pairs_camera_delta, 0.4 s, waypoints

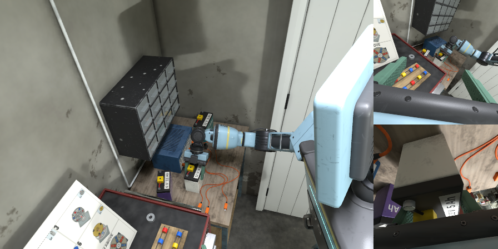R 37 251 1233, -9 97 21, 94 15 -30, 70. L -12 337 627, -15 -40 90, 95 -30 3, 110. Base. Camera 1077, -9 -75 -66

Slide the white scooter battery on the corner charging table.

R: position x=+15 y=-21 z=+22 rotation rx=+0.0 ry=-1.1 rz=-0.9 grip=-10 | L: position x=+0 y=-1 z=+0 rotation rx=-0.1 ry=-0.1 rz=+0.0 | base forward=+0 left=+0 turn_left=+0.0
